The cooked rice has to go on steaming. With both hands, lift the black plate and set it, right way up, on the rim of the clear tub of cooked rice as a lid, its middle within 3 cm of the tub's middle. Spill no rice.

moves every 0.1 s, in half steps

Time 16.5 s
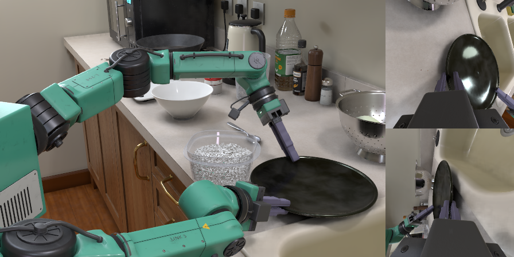C523 R543631462568540561474591469005e448598378 L558632514540579454509446416017e463576518

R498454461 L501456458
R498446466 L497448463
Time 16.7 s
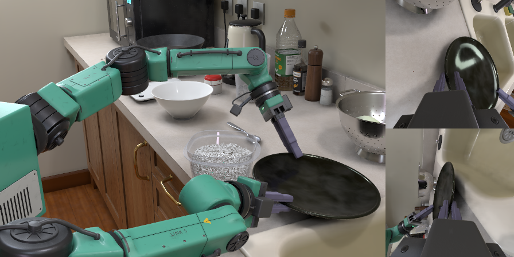C523 R543626458568540561474591468008e448595374 L558628510540579455508447415023e461575519

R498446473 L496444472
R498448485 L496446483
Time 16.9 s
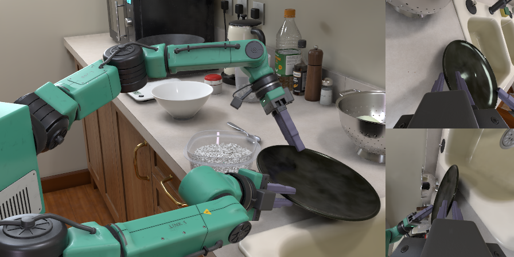C523 R544621456568540561475591468013e448592371 L558622508540579455508448415029e461574519

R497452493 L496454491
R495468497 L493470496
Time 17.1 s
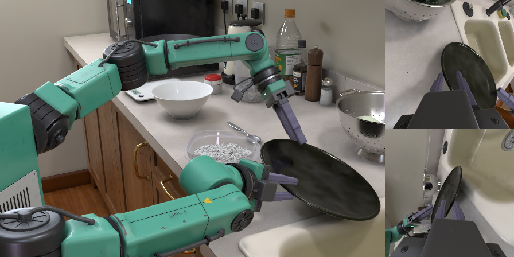C523 R544618456568540561474591468018e448589370 L559619507540579455508448415032e461573518

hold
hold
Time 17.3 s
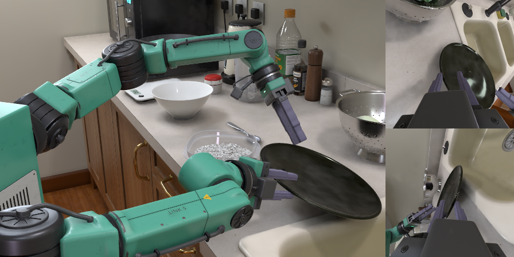C523 R543616455568540561475591468025e448588370 L558618507541579454508447415036e461572518

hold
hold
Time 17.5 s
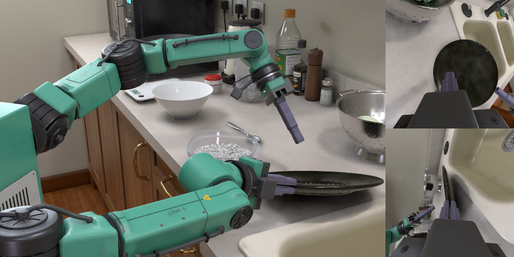C523 R543616455568540561475591468005e448588370 L558618507541579454508447415000e461572518

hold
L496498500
